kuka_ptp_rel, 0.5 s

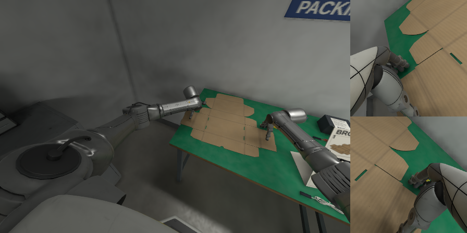R joints 58 26 -51 45 50 -54 24, 839 -245 826, -15 -1 -99, 98 9 -15, 104, tips 9 -10 133, 25 112 135, 7 113 136, -11 113 131. L joints 52 31 -54 66 38 -63 50, 795 222 829, -14 -1 -99, -99 -9 14, 104, tips 9 10 133, 25 -112 135, 7 -113 135, -11 -113 131. Torso joints 769. Base. Head 27 45. Camera 131 37 1470, 63 32 -71, 45 -89 0

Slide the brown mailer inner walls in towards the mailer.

R: PTP_REL {A1 1.18, A2 -2.80, A3 -0.57, A4 -6.99, A5 1.91, A6 3.06, A7 -3.32}
R: SET_middle({middle_x 0.0, middle_y 1.0, middle_z 0.0})
L: PTP_REL {A1 0.11, A2 -1.82, A3 -0.61, A4 -4.29, A5 0.11, A6 2.54, A7 -1.19}
